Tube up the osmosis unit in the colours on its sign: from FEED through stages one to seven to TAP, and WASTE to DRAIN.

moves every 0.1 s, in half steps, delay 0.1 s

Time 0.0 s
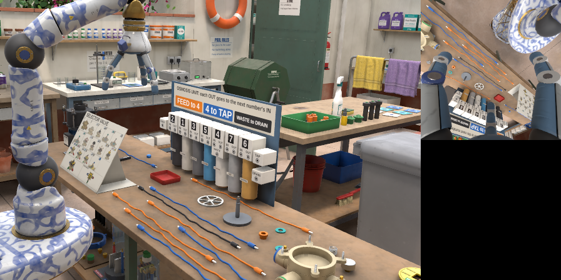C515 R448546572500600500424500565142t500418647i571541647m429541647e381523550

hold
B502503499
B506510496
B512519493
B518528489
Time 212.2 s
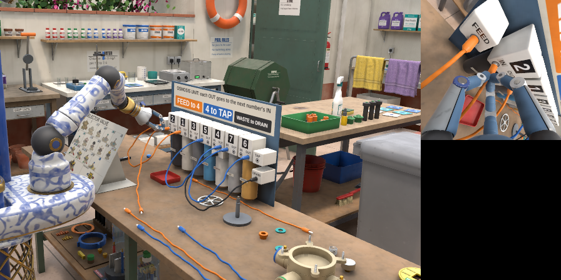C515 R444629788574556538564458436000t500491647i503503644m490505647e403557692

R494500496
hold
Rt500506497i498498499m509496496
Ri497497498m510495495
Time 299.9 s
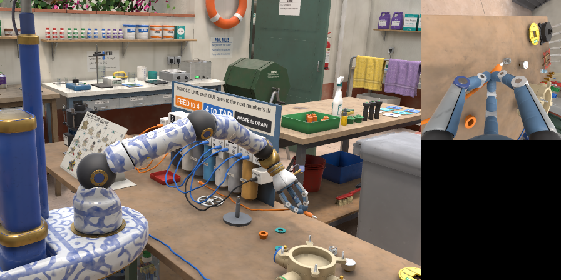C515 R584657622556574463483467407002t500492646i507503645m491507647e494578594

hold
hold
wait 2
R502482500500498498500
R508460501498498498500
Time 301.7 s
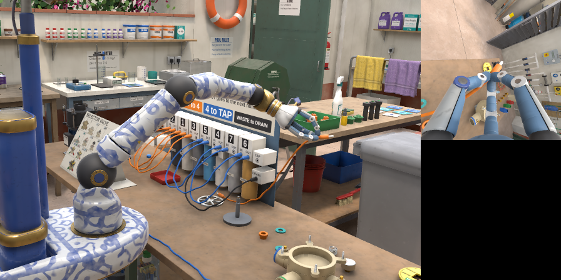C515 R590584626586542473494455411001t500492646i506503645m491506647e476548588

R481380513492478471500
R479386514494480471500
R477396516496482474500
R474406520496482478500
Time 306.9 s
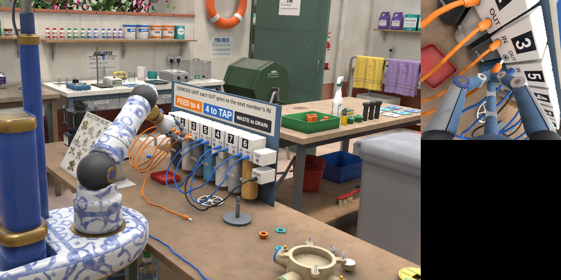C515 R471629741560564548579461453000t500492646i504503644m492506647e445567633

Rt500505498i498498499m507495496
R502498500500498500500t500504498i499499499m506496496
hold
hold
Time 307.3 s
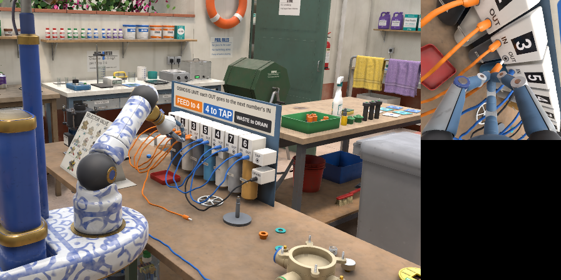C515 R471629741560564549580462453001t500491647i505503645m492506647e445567633

Rm506495497
hold
hold
R500496498
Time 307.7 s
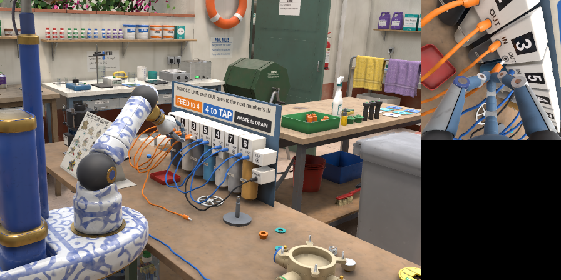C515 R471628741560564549580462453001t500491647i505503645m492506647e445566633

hold
hold
hold
R500500500498504504500
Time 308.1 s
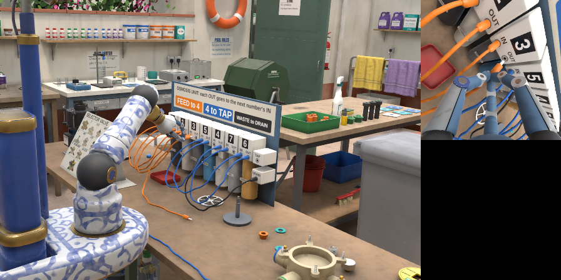C515 R471628741560564549580462453001t500491647i505503645m492506647e446566632

R500500500495506508500
R500498502493508510500
R500498500491508511500
R500498500491508509500
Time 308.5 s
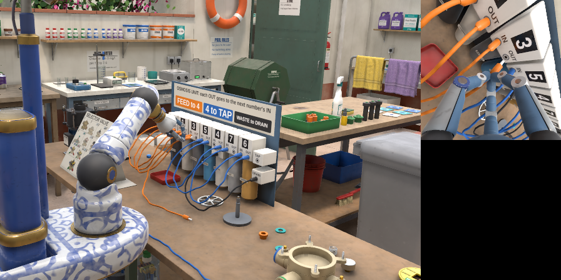C515 R471628741558570543579465451001t500491647i505503645m492506647e445570634

R500498500493506508500
hold
hold
hold
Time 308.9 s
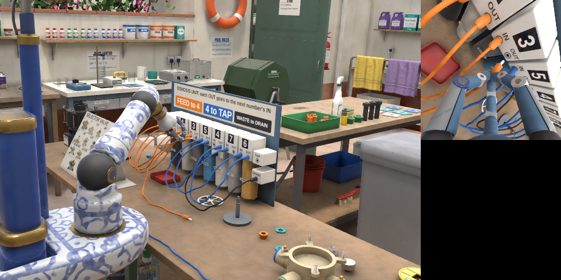C515 R471628741556573539579466450001t500491647i505503645m492506647e444572636

R508502505500502500500
R515506511
R517506511
R513502509500500500500
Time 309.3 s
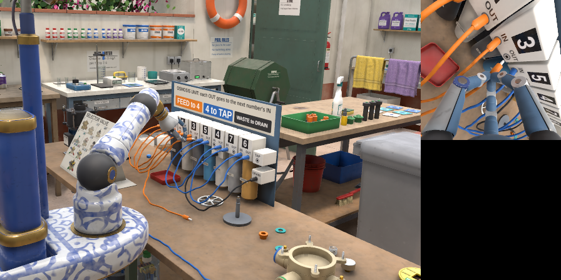C515 R474629743556573538579466449001t500491647i505503645m492506647e444575637

R512498507
R511498509
R511498509
R509498509
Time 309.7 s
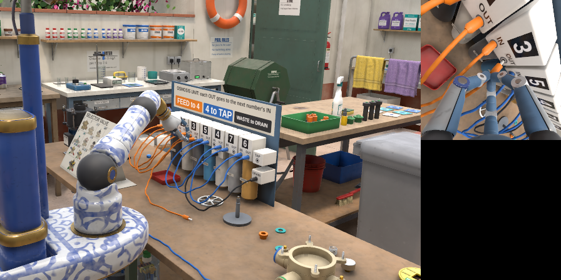C515 R476629744556573538579466449001t500491647i505503644m492506647e444578639

R512498507
R514498507t500506497m507495496
R518500507i497498499m508495495
R518500507t500508496i496497498m510495494
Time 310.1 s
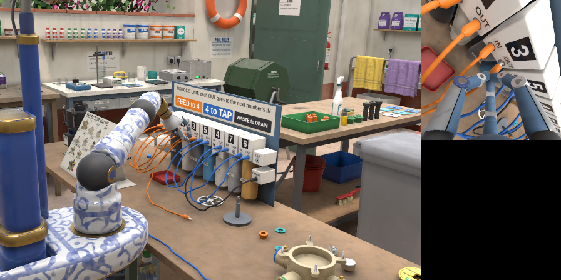C515 R478629746556573538579466449000t500492646i505503644m492503647e443581640

R512500505t500506497i496497498m508497496
hold
R492500497t500506497i495497497m508496495
R484500493t500504501i499499502m504499501
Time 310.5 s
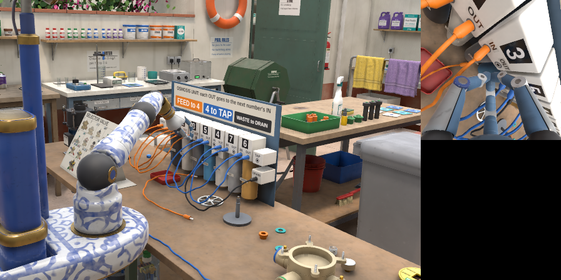C515 R479629746556573538579466449000t500492646i505503645m493503646e443582641

hold
Ri498498501
Rt500506497i496497498m507496496
Rt500505497i496497498m506497496
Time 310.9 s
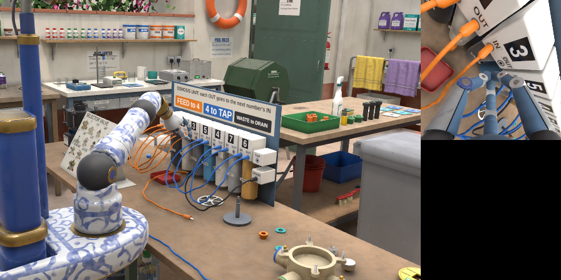C515 R478629746556573538579466449000t500493648i506504647m493504649e443580640

Rm506497497
Rt500505497i496497497m507496496
Rt500506497i495496497
hold
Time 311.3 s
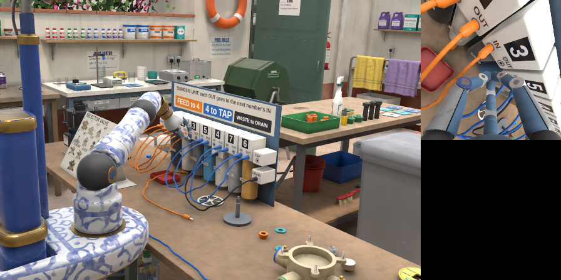C515 R477629745556573538579466449000t500493648i506504647m493504648e443580640

Ri494496497m508496496
hold
Ri495497497
Rm507496496
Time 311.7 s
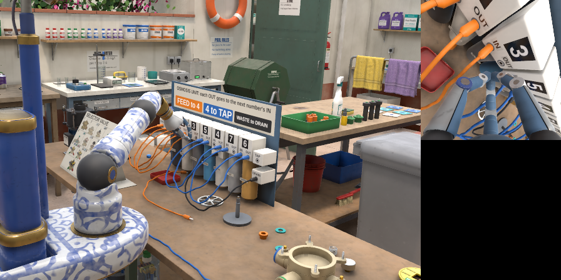C515 R478629745556573538579466449000t500493648i506504647m493504648e443580640

hold
hold
hold
hold
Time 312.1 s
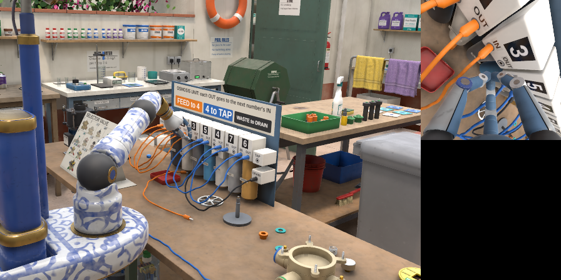C515 R478629745556573538579466449000t500493648i506504647m493504648e443580640

hold
Rt500505497
hold
hold
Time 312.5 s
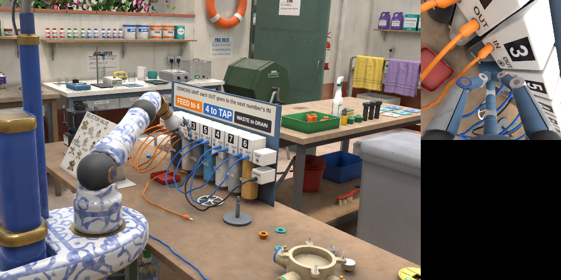C515 R478629745556573538579466449000t500493648i506504647m493503648e443580640

hold
hold
hold
Ri496497497
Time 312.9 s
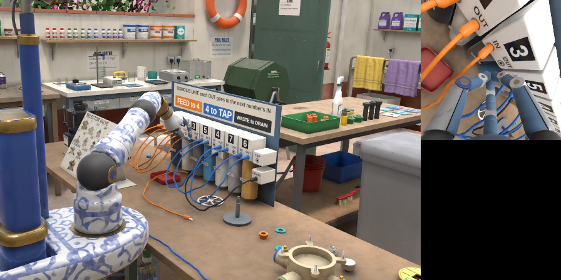C515 R478629745556573538579466449000t500493648i506504647m493503648e443580640

hold
hold
hold
Ri496498498m506496496
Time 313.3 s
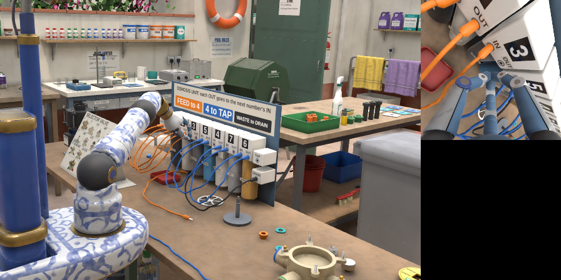C515 R478629745556573538579466449000t500493647i506504646m493503648e443580640

Rt500505497
hold
hold
hold
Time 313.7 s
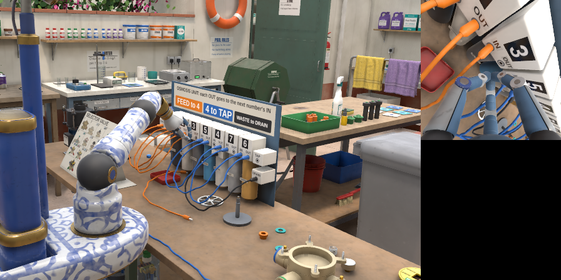C515 R478629745556573538579466449000t500493647i506504646m493503648e443580640

hold
hold
hold
hold
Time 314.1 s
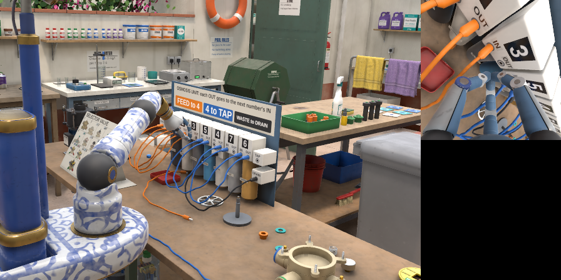C515 R478629745556573538579466449000t500493647i506504646m493503648e443580640

hold
Rt500504498m506497497
hold
hold
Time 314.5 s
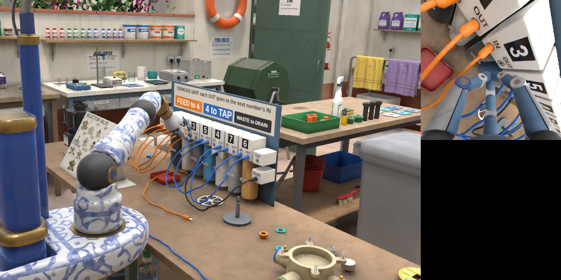C515 R478629745556573538579466449000t500492647i506504646m493503648e443580640

R496492498
R490484493t500502498i498499498m504498497
R487472485500502500500t500495499i504502500m497502499
R484464475500506500500t500490499i509506500m492505499
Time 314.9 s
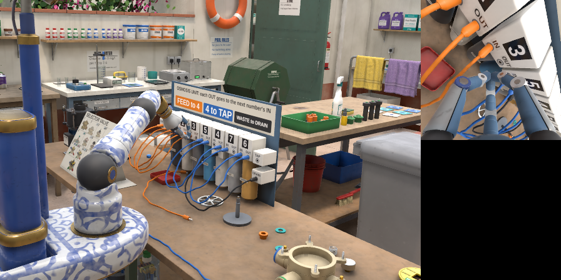C515 R476626744557573538579466449001t500491647i507504646m492504647e443577639

R477462454500516500500t500490500i510506501m491506500
R471464434500524500500i507504501m493504500
R468476411500532502500t500498500m497502500
R470490395498538502500i501500500
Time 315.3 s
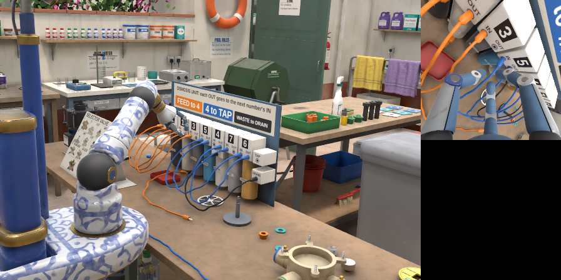C515 R470619731562573530570467437021t500481646i516510647m484509647e443564632

R474504388498542500500
R476516386498542500500i499499500
R482528384498542500500t500501500
R486536385498542500500m501500500
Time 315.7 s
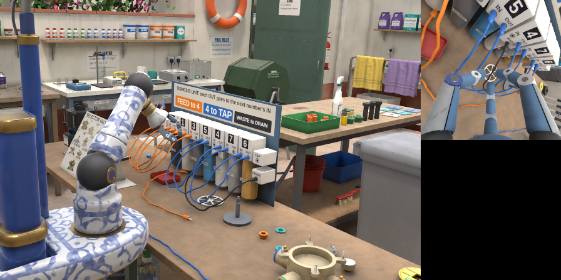C515 R466622706568573511549466419020t500482646i515509647m484509647e442553624

R488544387498542498500
R492550389498542496500
R498560394498542496500
R504566398496542496500
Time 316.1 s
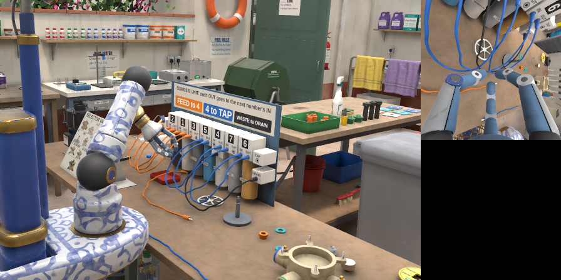C515 R464632683570571491523466409019t500483646i515509647m485509647e442549620

R509574404496542496500
R515582409496540496500
R522588417496538494500
R529592428494536494500
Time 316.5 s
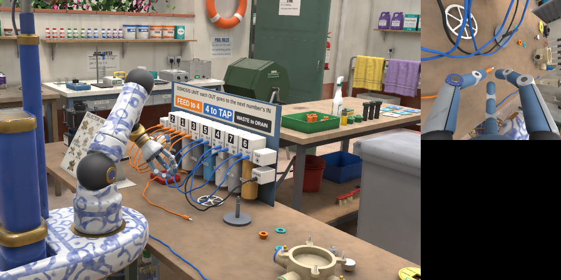C515 R467649663568567470495464407019t500483646i515509647m485509647e445553623

R532588446496530496500
R533578464498524498500
R526562478498514498500
R517544487498508500500
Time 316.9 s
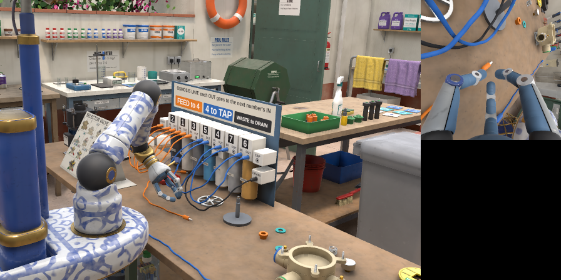C515 R474665654563564456477462411019t500483646i515509647m485509647e450564629

R508522495
hold
hold
hold
hold
